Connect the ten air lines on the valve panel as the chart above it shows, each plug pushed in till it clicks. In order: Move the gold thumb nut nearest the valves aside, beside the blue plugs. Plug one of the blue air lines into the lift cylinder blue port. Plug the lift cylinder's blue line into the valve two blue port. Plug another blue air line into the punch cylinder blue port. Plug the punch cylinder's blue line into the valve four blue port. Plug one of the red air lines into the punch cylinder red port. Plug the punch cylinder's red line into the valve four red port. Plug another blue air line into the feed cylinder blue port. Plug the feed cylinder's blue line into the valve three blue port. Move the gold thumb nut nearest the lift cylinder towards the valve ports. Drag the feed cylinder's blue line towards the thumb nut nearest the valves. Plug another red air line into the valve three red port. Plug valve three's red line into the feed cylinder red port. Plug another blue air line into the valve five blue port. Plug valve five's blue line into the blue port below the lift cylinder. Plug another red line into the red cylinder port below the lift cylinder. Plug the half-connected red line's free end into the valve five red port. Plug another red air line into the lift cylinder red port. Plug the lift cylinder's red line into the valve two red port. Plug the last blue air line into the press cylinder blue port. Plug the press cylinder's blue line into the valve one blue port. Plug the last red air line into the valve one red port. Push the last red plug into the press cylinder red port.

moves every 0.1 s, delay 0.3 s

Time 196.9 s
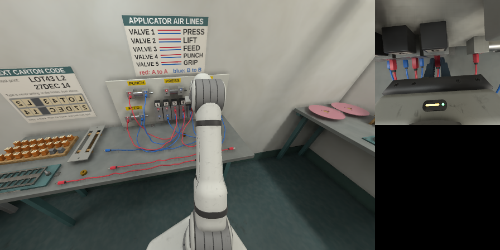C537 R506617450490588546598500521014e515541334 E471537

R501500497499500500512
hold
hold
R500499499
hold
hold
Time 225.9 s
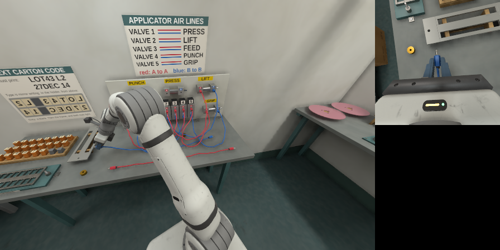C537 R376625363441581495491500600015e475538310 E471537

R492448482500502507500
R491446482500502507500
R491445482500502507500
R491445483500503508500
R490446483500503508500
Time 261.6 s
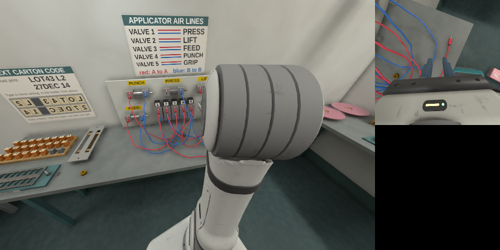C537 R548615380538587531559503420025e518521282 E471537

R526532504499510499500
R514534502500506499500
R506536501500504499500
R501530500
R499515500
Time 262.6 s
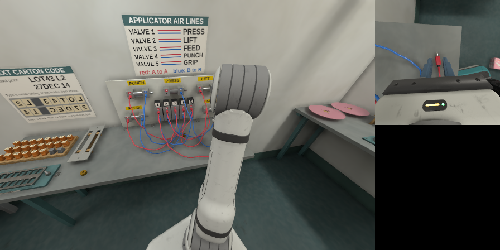C537 R568639383547587518536500407025e525526305 E471537

R502522501499498501500
R501515500
R500510499
R500509500
R500505501
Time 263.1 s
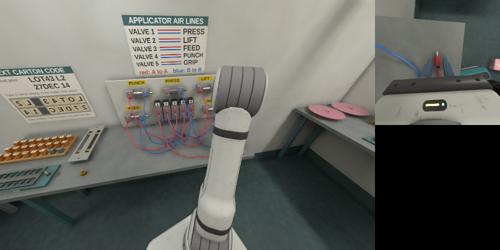C537 R569646383546587519539500408025e527528310 E471537

R500502500
hold
R500500500500499500475
hold
hold
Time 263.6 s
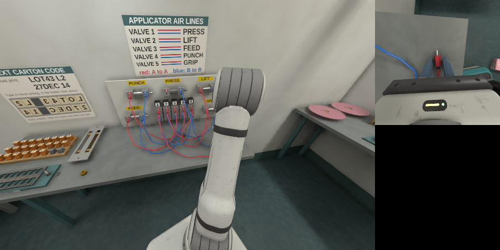C537 R569649383546587519538500408025e527529312 E471537

hold
hold
hold
R500481500
R499463501500499500500
R492456502500496500500
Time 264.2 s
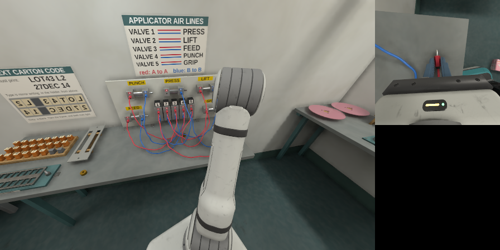C537 R569649383545587519539500408015e527529312 E471537

R484460506500493500500
R472462510500489500500
R463463512500486500500
R458466514500484501500
R456468514500483501500
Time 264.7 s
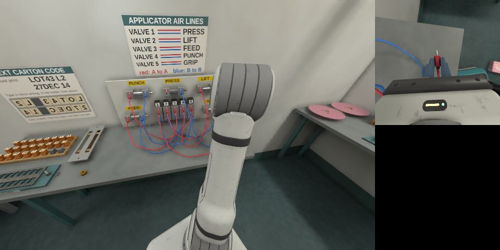C537 R564631385544587523546500411015e522524297 E471537

R455468511500483501500
R454468508500483501500
R455467505500483501500
R455466501499483501500
R455465498499483501500
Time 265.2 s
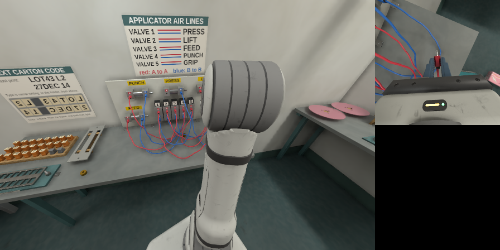C537 R544615390536587533568500427015e518522288 E471537

R456465497500483501500
R455467501500483501500
R453470506499482501500
R452475515499481500500
R453479522500481500500
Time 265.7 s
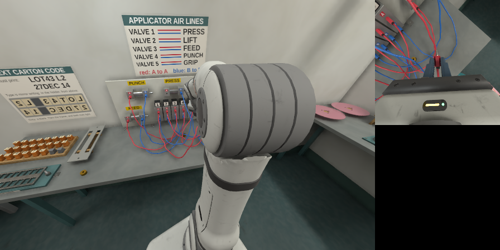C537 R517595390522587543589500454015e517521276 E471537

R454483529500481501500
R455487533500481501500
R457490536500482501500
R459493538500483501500
R463496538500485501500
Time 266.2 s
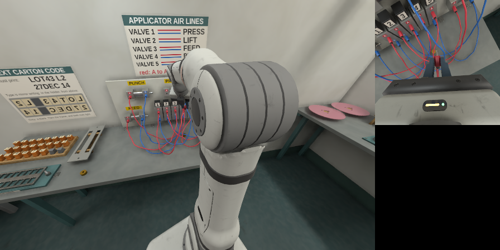C537 R492582400507588547599500486015e513522286 E471537

R468499537500487500500
R475502536500490500500
R482506535500492501500
R488510535501495501500
R493512532
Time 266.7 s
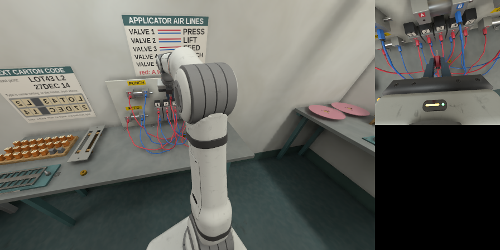C537 R474580417494588546599500512015e507526302 E471537

R496508520501499500500
hold
hold
hold
hold
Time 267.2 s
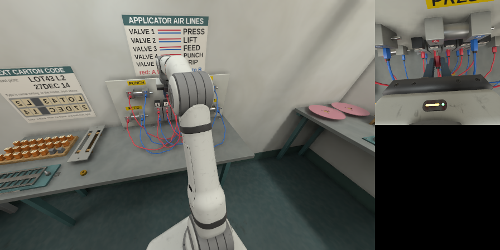C537 R467585433490588546598500521015e502533318 E471537

hold
hold
hold
R499500504
R498499507
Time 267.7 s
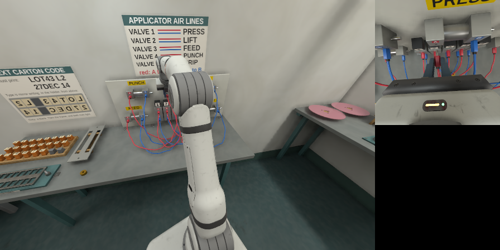C537 R467584433490588546598500521015e502533318 E471537

R498500509
R498500510
R498500510
R498500511
R498500511
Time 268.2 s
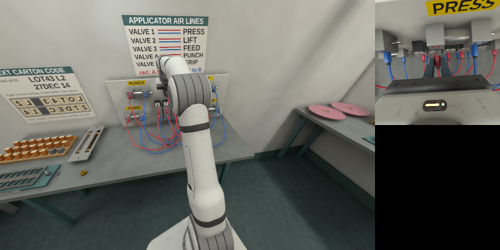C537 R466584436490588546598500521015e502534321 E471537

R498500513
R498500512
R498500514
hold
R498501511
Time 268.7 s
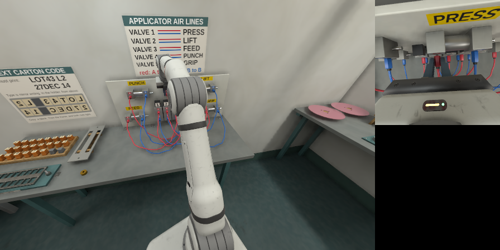C537 R465584441491589544598500521015e500538327 E471537

R500500503
R501500498
R501500497
hold
hold
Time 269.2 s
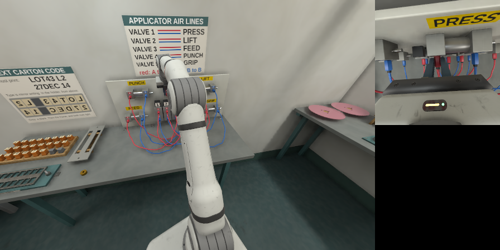C537 R465584441490588546598500521015e500538326 E471537

R501499497499500500511
hold
hold
hold
R500500499
hold
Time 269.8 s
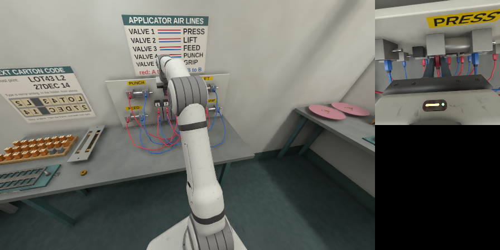C537 R466584440490588546598500521025e500537325 E471537

R500498498
R502484490
R504469479
R506463471
R507467466
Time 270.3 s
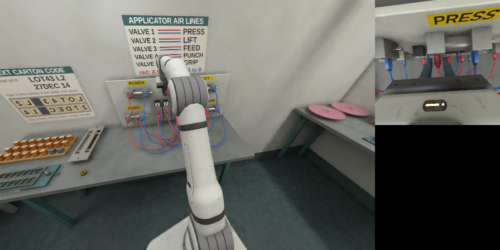C537 R466582438490588546598500521026e501536323 E471537

R508474459500500500500
R510479450501500500500
R511484445
R511489445501500500500
R511491446501500500500
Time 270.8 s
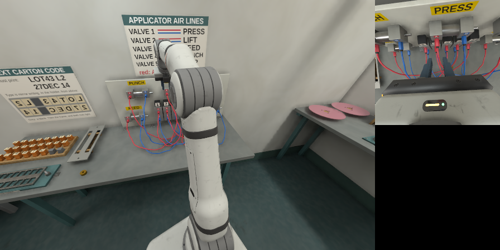C537 R470567421490588547598500521026e505529310 E471537

R511491448
R507494467500500500500
R502498489
hold
hold
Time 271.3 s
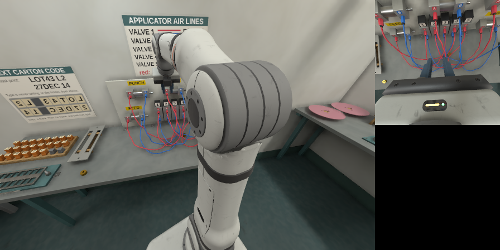C537 R476561393489586549598500521026e515521279 E471537

hold
hold
hold
hold
hold
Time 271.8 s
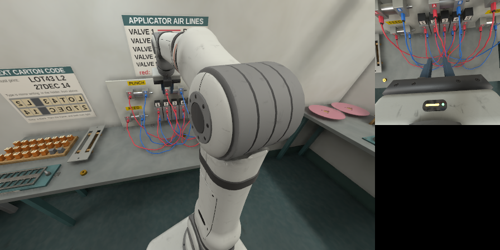C537 R476561393490587549598500521026e515521278 E471537

hold
hold
hold
hold
hold
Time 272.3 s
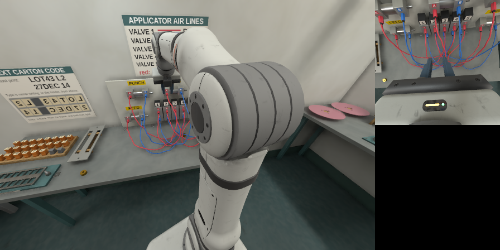C537 R476561393490587549598500521026e515521278 E471537

hold
hold
hold
hold
hold
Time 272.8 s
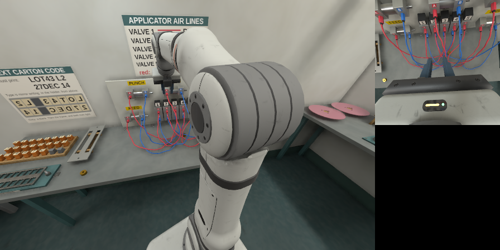C537 R476561393490587549598500521026e515521278 E471537

done
